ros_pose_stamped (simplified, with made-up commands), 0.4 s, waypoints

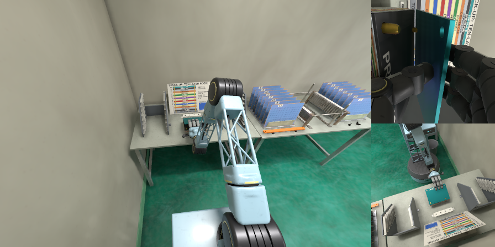R 839 44 109, 100 1 -7, 7 4 100, 0, tips 0 -10 172, 30 13 178, 0 12 177, -30 11 177. Base. Head -6 43. Camera 23 194 876, 73 -8 -68, -11 -99 0
pose: {position: {x: 0.8390, y: 0.0438, z: 0.1093}, orientation: {x: 0.504, y: 0.528, z: 0.475, w: 0.491}}
gripper: {position: 0.0000}
thumb: {thumb_x: 0.0000, thumb_y: -0.0100, thumb_z: 0.1722}
index: {index_x: 0.0303, index_y: 0.0131, index_z: 0.1781}
middle: {middle_x: 0.0000, middle_y: 0.0124, middle_z: 0.1773}
ring: {ring_x: -0.0303, ring_y: 0.0112, ring_z: 0.1774}
base: {forward: 0.0000, left: 0.0000, turn_left: 0.000}
head: {pan: -0.110, tilt: 0.751}

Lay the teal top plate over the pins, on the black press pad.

pose: {position: {x: 0.8371, y: 0.0440, z: 0.1049}, orientation: {x: 0.536, y: 0.560, z: 0.435, w: 0.458}}
thumb: {thumb_x: 0.0000, thumb_y: 0.0038, thumb_z: 0.1669}
index: {index_x: 0.0303, index_y: -0.0083, index_z: 0.1665}
middle: {middle_x: 0.0000, middle_y: -0.0058, middle_z: 0.1678}
ring: {ring_x: -0.0303, ring_y: -0.0060, ring_z: 0.1681}
head: {pan: -0.109, tilt: 0.752}
